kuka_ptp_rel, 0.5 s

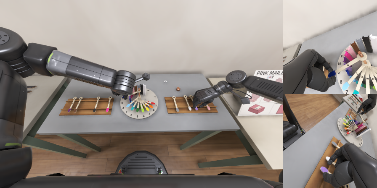R joints 98 72 -114 92 131 -66 -90, 392 -349 897, 0 0 -100, -9 100 0, 12, tips 15 28 124, 15 65 125, 7 44 74, -10 40 66, -21 39 60. L joints 110 24 -112 122 67 -91 128, 416 95 970, -1 0 -100, -87 -50 0, 3, tips 15 -33 124, 16 -59 125, 7 -44 66, -10 -40 59, -21 -38 55. Torso joints 304. Base. Head 0 49. Camera 85 -2 1391, 64 0 -77, 0 -100 0

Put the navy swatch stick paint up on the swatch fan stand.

R: PTP_REL {A1 -2.55, A2 -0.73, A3 0.01, A4 -0.90, A5 0.18, A6 1.89, A7 -1.65}
R: GRIP(12.2)
L: PTP_REL {A1 -4.87, A2 -1.12, A3 -2.82, A4 -1.10, A5 -5.57, A6 1.17, A7 2.59}
L: GRIP(0.0)
